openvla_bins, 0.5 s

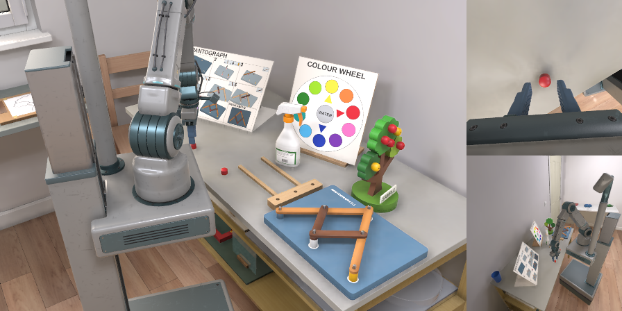R -139 -64 1678, 4 85 52, -1 52 -85, 40. Camera 852, -4 -85 -52

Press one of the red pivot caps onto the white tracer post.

129 145 137 128 128 128 92
